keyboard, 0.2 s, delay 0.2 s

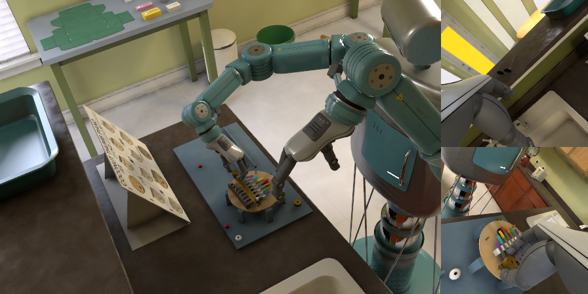R -86 1023 973, 1 100 -1, 77 -1 -64, 26, tips 16 26 124, 23 67 125, 7 68 125. L 74 612 552, 0 100 0, 89 0 45, 96, tips 15 12 123, 21 -106 124, 4 -106 125. Base. Camera 1137, -9 68 73, 99 13 0

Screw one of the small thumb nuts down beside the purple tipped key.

R> q19 x9 thumb 0 3 0 index 0 -2 0 middle 0 -2 0
